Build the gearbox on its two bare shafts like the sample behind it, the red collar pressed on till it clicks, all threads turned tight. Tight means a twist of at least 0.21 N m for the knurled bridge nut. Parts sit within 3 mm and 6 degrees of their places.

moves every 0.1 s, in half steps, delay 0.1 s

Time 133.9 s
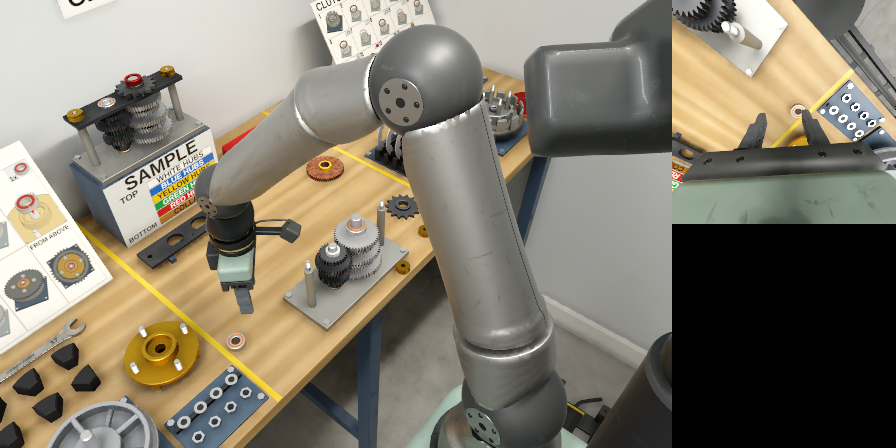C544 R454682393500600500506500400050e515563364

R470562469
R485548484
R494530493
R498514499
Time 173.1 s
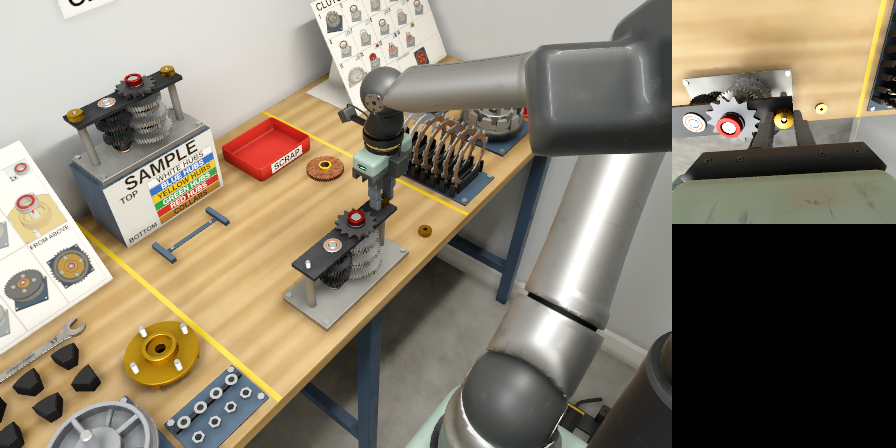C544 R516671444501600500567499575026e587588395

R499500498501566502500
R499500498501596502500
R499500498500604500500
R499500498498604501500
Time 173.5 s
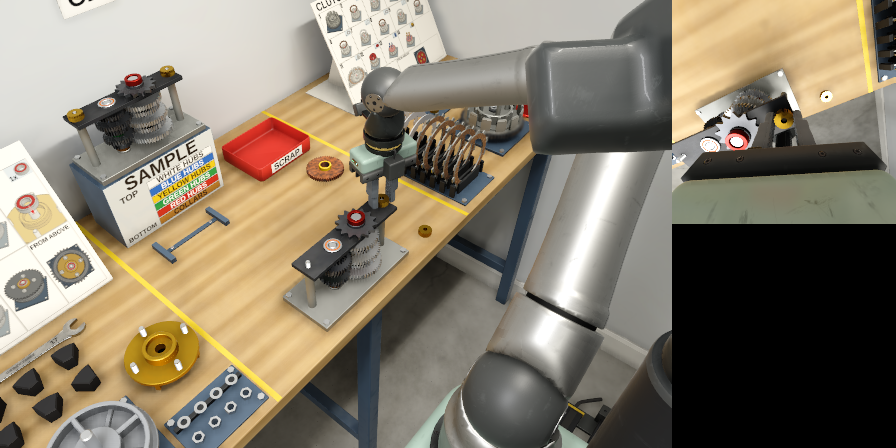C544 R516671444500600501595500530026e582581391

R499500498498604501500
R499500498500606500500e463468480
R499500498500606500500
R499500498500604500500
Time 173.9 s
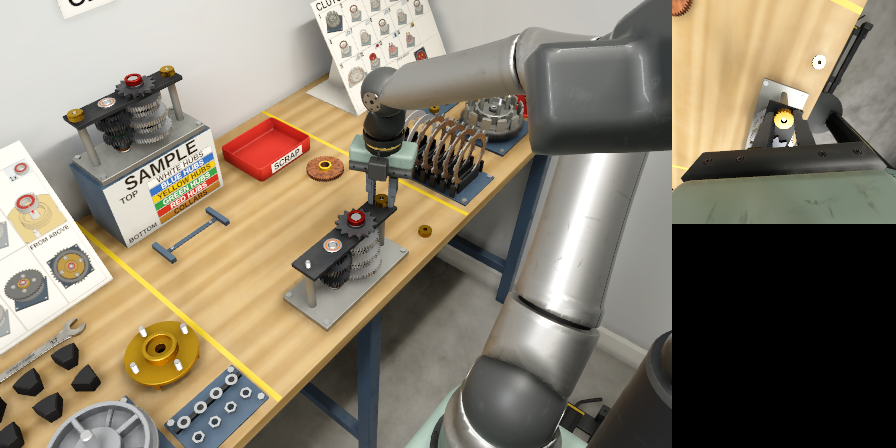C544 R516671444500600500587500451026e574574386

R499500498500604500500
R499500498500604500500
R499500498500604500500e466482485
R499500498500604500500
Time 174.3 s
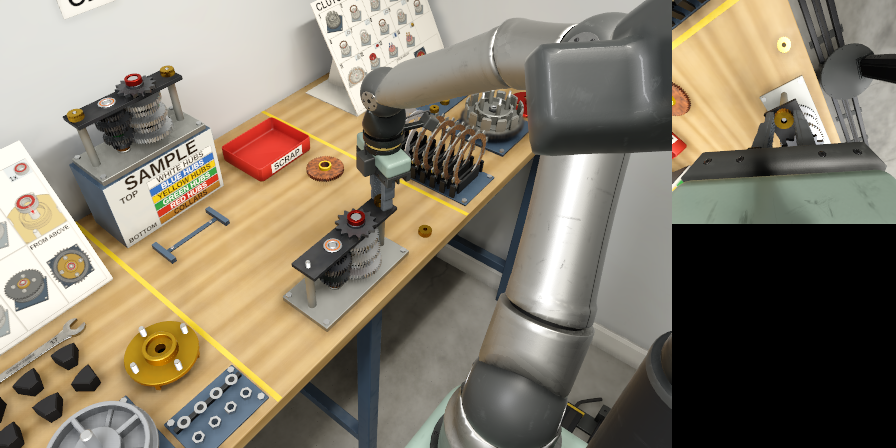C544 R516671444500600500525500403026e565568382

R499500498500604500500
R499500498500604500500
R499500498500604500500
R499500498500604500500e474490489
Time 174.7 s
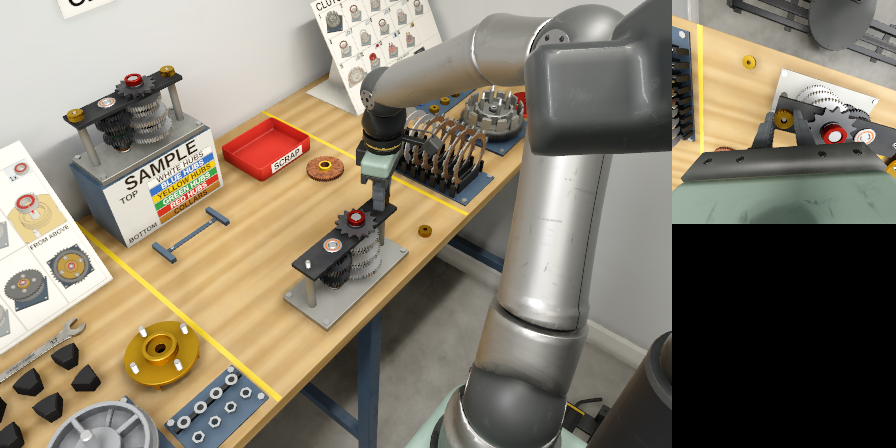C544 R516671444500600500448500415026e557565379

R499500498500606500500
R499500498500606500500
R499500498500604500500
R499500498500604500500e479494494
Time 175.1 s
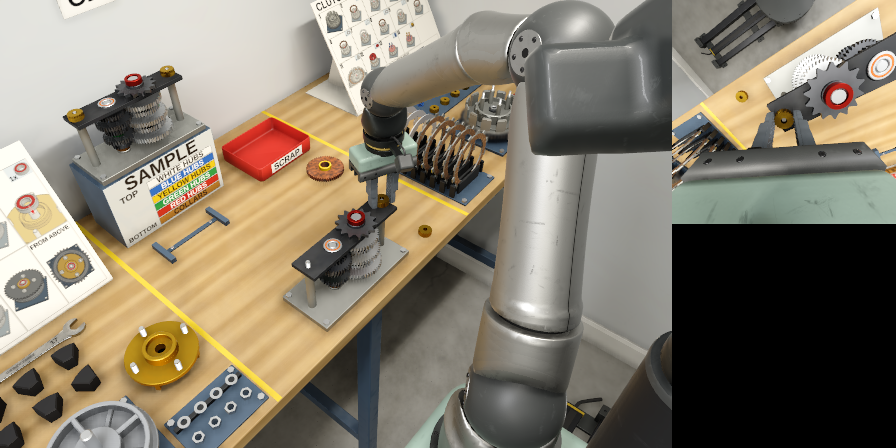C544 R516671444500600500402500480026e551563377

R499500498500604500500
R499500498500604500500
R499500498500604500500
R499500498500604500500
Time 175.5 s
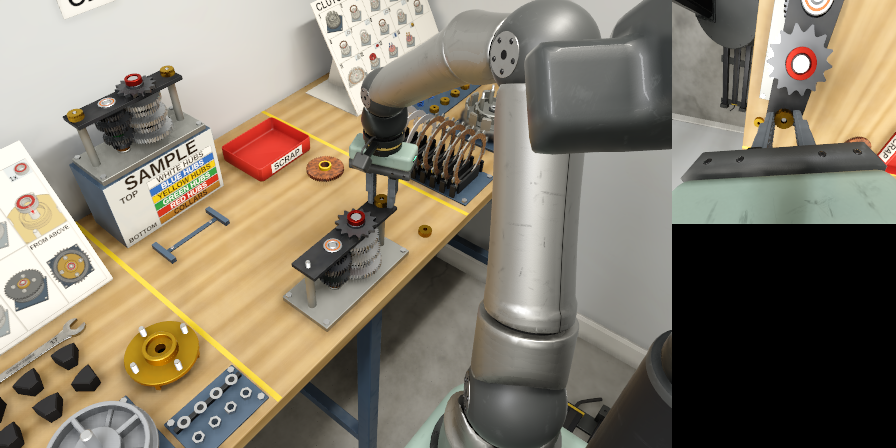C544 R516671444500600500418500557026e546562375

R499500498500604500500e484498494
R499500498500604500500
R499500498500604500500
R499502498500604500500
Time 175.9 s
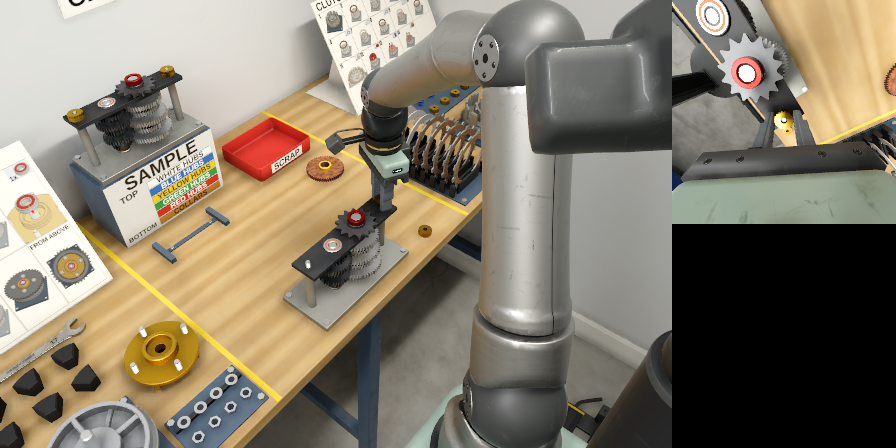C544 R516671444500600500484500599026e542562374

R499502498500604500500
R499502498500604500500e486500496
R499502498500604500500
R499500498500582500500
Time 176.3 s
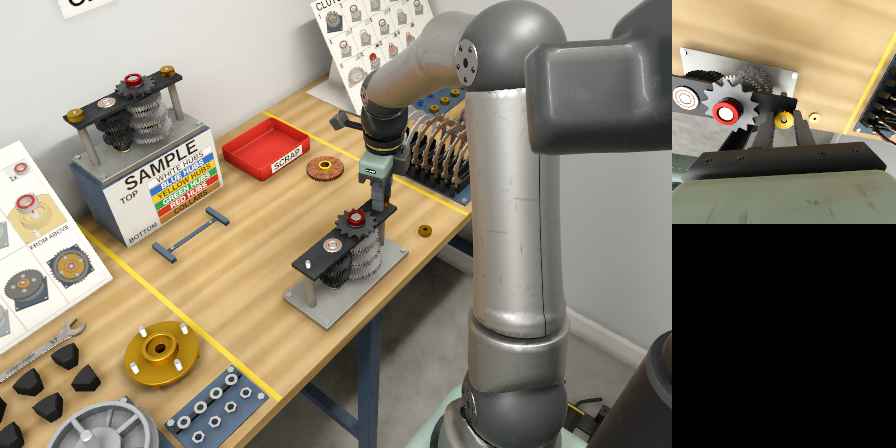C544 R516671444500600500560500580026e538562373

R499500498500538500500
hold
hold
R499500498500500500512
